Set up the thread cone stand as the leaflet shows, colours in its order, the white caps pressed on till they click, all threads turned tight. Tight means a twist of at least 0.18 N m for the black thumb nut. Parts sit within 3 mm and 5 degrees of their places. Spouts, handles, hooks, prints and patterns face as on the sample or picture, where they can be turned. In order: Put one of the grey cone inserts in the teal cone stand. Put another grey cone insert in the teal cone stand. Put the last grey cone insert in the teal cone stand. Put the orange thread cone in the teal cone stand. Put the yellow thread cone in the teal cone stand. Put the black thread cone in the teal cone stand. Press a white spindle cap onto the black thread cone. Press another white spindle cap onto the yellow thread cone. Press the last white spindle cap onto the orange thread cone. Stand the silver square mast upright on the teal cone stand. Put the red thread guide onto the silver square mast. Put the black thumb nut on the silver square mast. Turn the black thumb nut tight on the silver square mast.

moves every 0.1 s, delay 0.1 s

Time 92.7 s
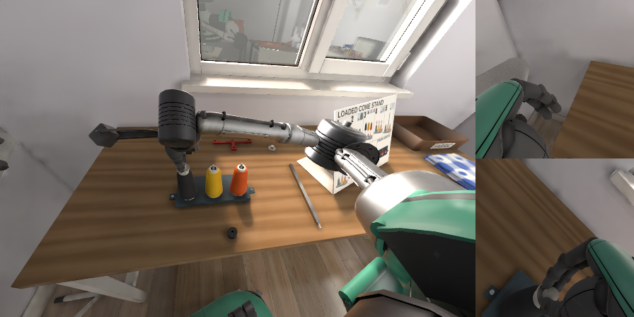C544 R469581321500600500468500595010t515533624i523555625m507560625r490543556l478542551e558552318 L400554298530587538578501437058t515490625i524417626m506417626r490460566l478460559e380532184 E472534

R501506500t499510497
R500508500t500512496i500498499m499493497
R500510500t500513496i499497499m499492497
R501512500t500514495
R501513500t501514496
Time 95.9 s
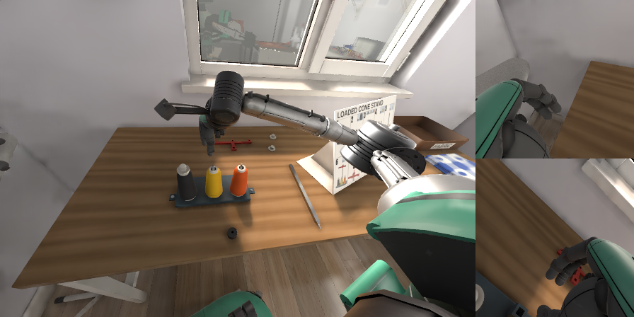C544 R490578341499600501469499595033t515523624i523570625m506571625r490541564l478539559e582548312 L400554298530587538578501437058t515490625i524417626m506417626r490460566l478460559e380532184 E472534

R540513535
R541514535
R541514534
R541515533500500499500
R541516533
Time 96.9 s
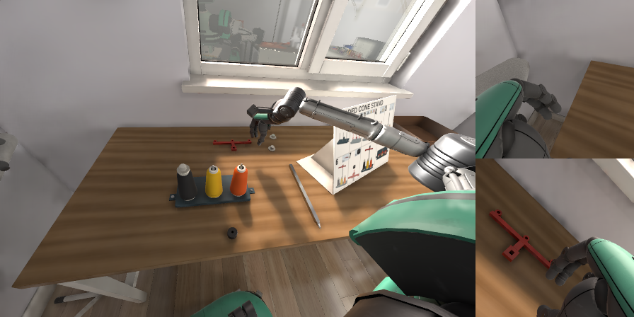C544 R531594376500600500468500595033t515523624i523570625m506571625r490541566l479539559e604543297 L400554298530587538578501437058t515490625i524417626m506417626r490460566l478460559e380532184 E472534

R539517532
R538519531e500500500
R532522525500500500500e497500504
R524522519e496504504
R514520511
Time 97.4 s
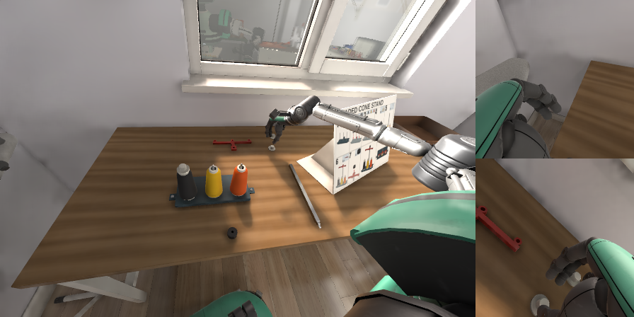C544 R549604389499600499468500595033t515523624i523570625m506571625r490541566l479539559e603543297 L400554298530587538578501437058t515490625i524417626m506417626r490460566l478460559e380532184 E472534

R507516505
R502510502
R501504500500500499500
hold
hold
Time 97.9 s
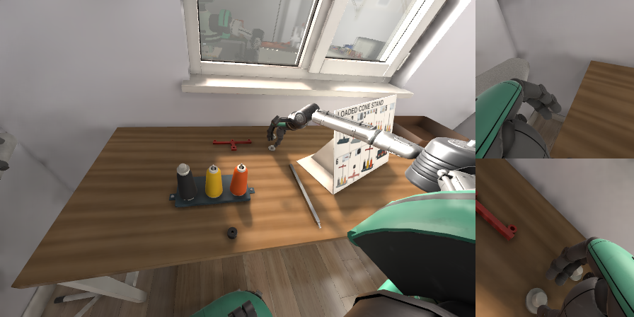C544 R551609391500600499468501595033t515523624i523570625m506571625r490541566l479539559e603545298 L400554298530587538578501437058t515490625i524417626m506417626r490460566l478460559e380532184 E472534

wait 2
R499503498t500496500i500504500m500504500
R499507496t500494500i500506500m500506500
R499510497
R500510499
R500510500
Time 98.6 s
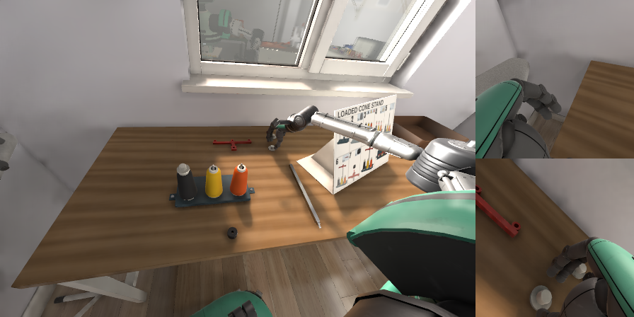C544 R551611390500600500468500595042t515518624i523575625m506576625r490541566l479539559e603545297 L400554298530587538578501437058t515490625i524417626m506417626r490460566l478460559e380532184 E472534

R500509500
R500509499
R500508499
R500505500
hold
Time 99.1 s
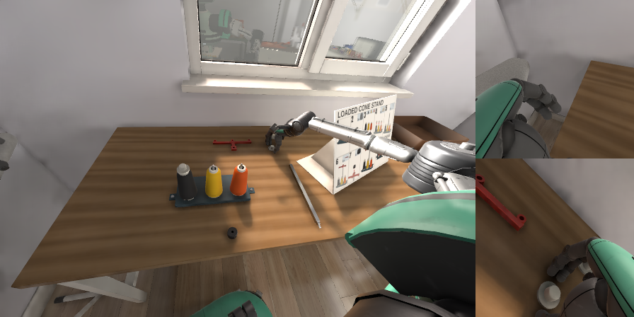C544 R551616390500600500468500595044t515517624i523576625m506576625r490541566l479539559e602547298 L400554298530587538578501437058t515490625i524417626m506417626r490460566l478460559e380532184 E472534

hold
hold
R500499500t500506500i500495500m500495500
R500495500t500512500i500489500m500489500
R500495500t500512500i500488500m500488500
Rt500510500i500488500m500488500
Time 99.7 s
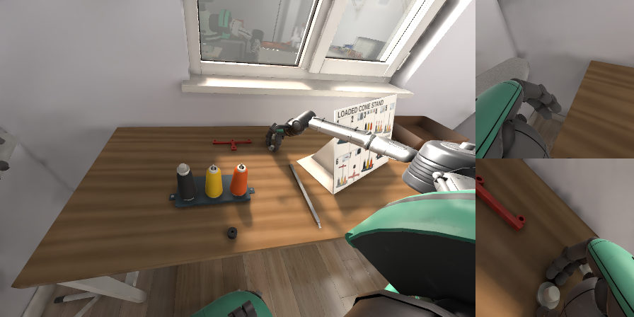C544 R551614390500600499468501595026t515526624i523567625m506567625r490541566l479539559e602546297 L400554298530587538578501437058t515490625i524417626m506417626r490460566l478460559e380532184 E472534

Rt500509500i500490500m500490500
Rt500509500i500495500m500495500
Rt500498500m500499500
Rt500502498i500499499m500497498
Rt500507497i499496498m500494497r500500497l500500498
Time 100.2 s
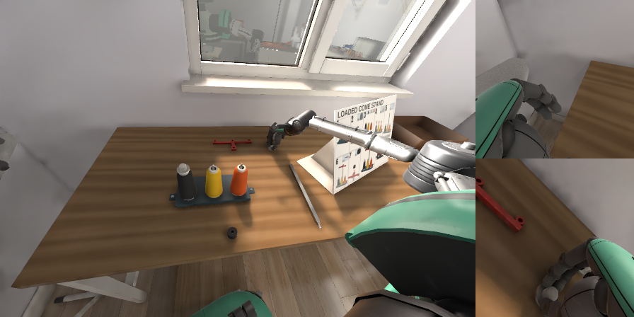C544 R551614390500600500468501595013t515531624i523558625m506560626r490541566l479539559e602546298 L400554298530587538578501437058t515490625i524417626m506417626r490460566l478460559e380532184 E472534

Rt501513496i499494498m500493497
Rr500500497l501500497
Rt500507498i500497499m499495498r500500497l501501497
hold
R499498500r500500497l500500498
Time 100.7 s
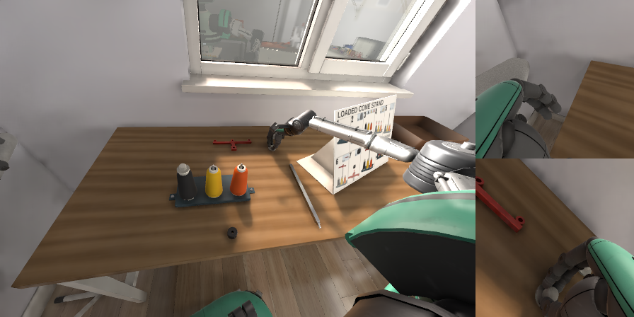C544 R551614390500600500468501595010t516533624i523556624m506559625r490541561l479540555e602546298 L400554298530587538578501437058t515490625i524417626m506417626r490460566l478460559e380532184 E472534

R499492499500499500500m500495498r500501497l500500498
R496484496
R489475489500498500500r500501497l500501498
R481469481500497500500
R472469472
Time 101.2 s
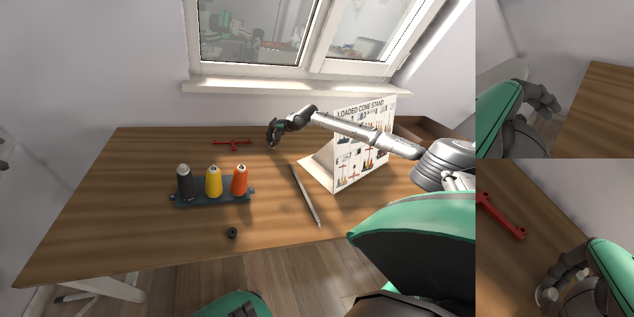C544 R546605386500600500465500594010t516533624i523556624m506559625r490542557l478541552e604543296 L400554298530587538578501437058t515490625i524417626m506417626r490460566l478460559e380532184 E472534

R466473466500498500500t500509498m500494498r500501499l500501499
R462475463500497501500t500510497i499497499l500501499
R462476462500496500500t500511497i499496499m500493497l500501499
R462476462499493500500
R463474463499490500500t500512497i499495499m500492497
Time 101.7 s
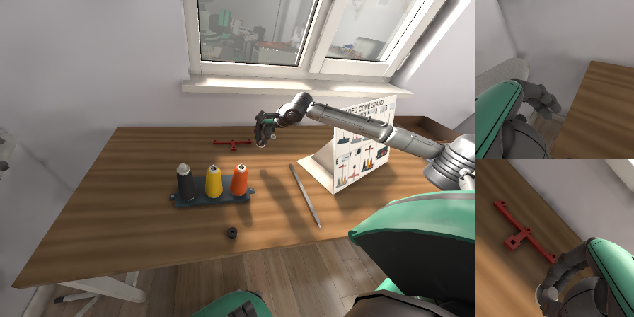C544 R530594369500600501461500592010t516533624i523556625m506559625r490542556l478542551e606541294 L400554298530587538578501437058t515490625i524417626m506417626r490460566l478460559e380532184 E472534

R465471463499487500500
R466470463500485500500
R466472462500484500500e494496507
R466474461500485500500
R466478460499486500500t499510497i500497499
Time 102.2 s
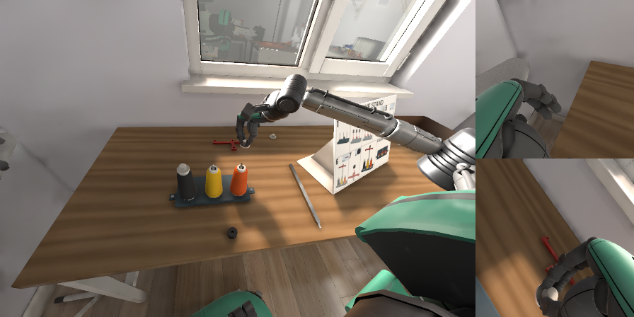C544 R512579350500600501440500580010t516533624i523555625m507559626r490542556l478542551e604540296 L400554298530587538578501437058t515490625i524417626m506417626r490460566l478460559e380532184 E472534

R468483461499487500500t500512496i499496498
R471490466499489500500
R476497472499492500500t500511497
R483502481500495501500t500508497i500498499m499493497
R490504488500497501500
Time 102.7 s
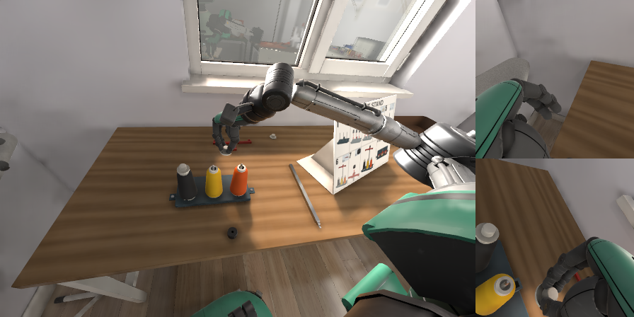C544 R496574332500600500425500567010t515533624i523556625m507559626r490542556l478542551e597542303 L400554298530587538578501437058t515490625i524417626m506417626r490460566l478460559e380532184 E472534

R496504494
Rt500508498
hold
hold
R497501497
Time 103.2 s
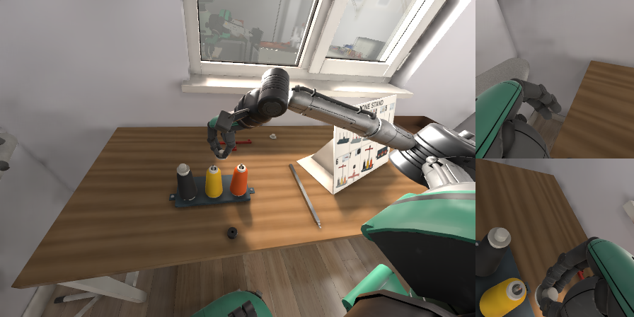C544 R495575331500600500425500566010t516532624i524555624m506559626r490542556l478542551e597543303 L400554298530587538578501437058t515490625i524417626m506417626r490460566l478460559e380532184 E472534

R494502493
R490503488
R489504486
R490504488
R493503491
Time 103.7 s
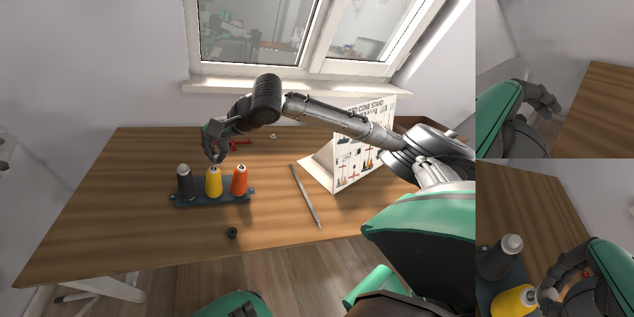C544 R491577325500600500425500566010t516532624i524555624m506559626r490542556l478542551e593545306 L400554298530587538578501437058t515490625i524417626m506417626r490460566l478460559e380532184 E472534

R496502495
R499503498
R500504500
R500505500
R500505500
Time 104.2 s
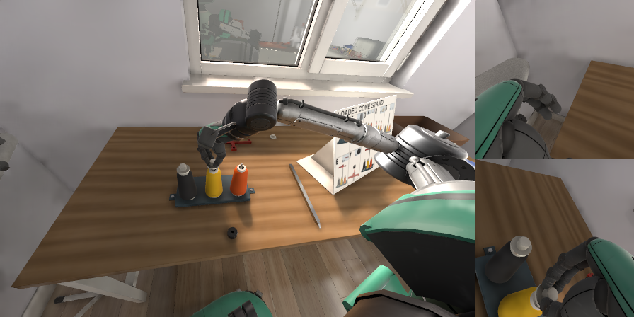C544 R490579324500600500425500566010t516532624i524555624m506559626r490542556l478542551e592546306 L400554298530587538578501437058t515490625i524417626m506417626r490460566l478460559e380532184 E472534

R500505500
hold
hold
hold
R500501500
R500503500
